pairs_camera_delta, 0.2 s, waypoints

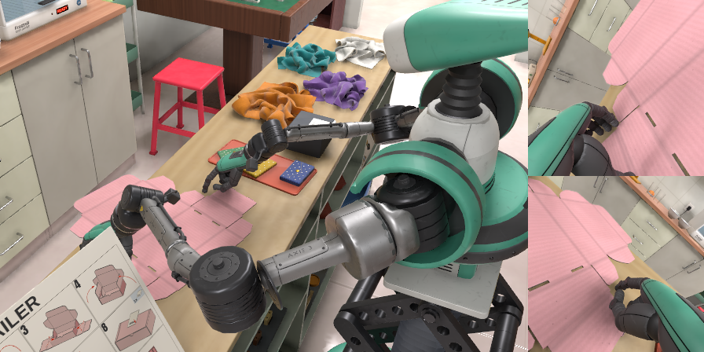R -91 45 1390, -6 81 59, -94 -24 23, 0, tips 33 78 95, 28 110 121, 5 40 64, -10 38 59, -22 37 55. L -327 195 1141, -10 93 35, 81 28 -51, 70, tips 15 -4 124, 21 -89 126, 4 -90 125, -12 -90 122, -27 -92 108. Base. Camera 873, 5 -80 -59

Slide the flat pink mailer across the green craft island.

R: position x=-2 y=-2 z=+6 rotation rx=+0.0 ry=-2.0 rz=-2.1 thumb thumb_x=+0 thumb_y=+0 thumb_z=+0 index index_x=-1 index_y=-3 index_z=+1 middle middle_x=+0 middle_y=+0 middle_z=+0 ring ring_x=+0 ring_y=+0 ring_z=-1 little little_x=+1 little_y=+0 little_z=+0 | L: position x=+50 y=+14 z=-15 rotation rx=-0.5 ry=+0.1 rz=-1.0 grip=-1 thumb thumb_x=+0 thumb_y=+0 thumb_z=+0 index index_x=+1 index_y=+2 index_z=+0 middle middle_x=+0 middle_y=+0 middle_z=+0 ring ring_x=+0 ring_y=+0 ring_z=+0 little little_x=-1 little_y=+1 little_z=+0 | base forward=+0 left=+0 turn_left=+0.0
